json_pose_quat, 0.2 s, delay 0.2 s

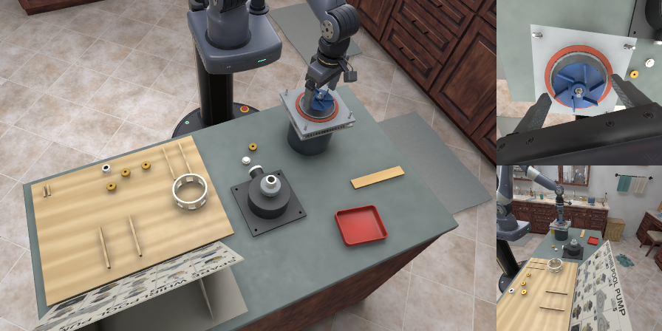R 504 129 1052, 0 0 -100, 41 -91 0, 96. Base. Camera 1113 -318 1782, -51 21 -83, 33 94 3
{"arm": {"position": [0.504, 0.129, 1.052], "rotation": [0.000, -0.978, -0.210, 0.000], "gripper": 0.096}, "base": [0.000, 0.000, 0.000]}

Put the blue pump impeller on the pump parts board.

{"arm": {"position": [0.505, 0.129, 1.044], "rotation": [0.000, -0.978, -0.208, 0.000]}}
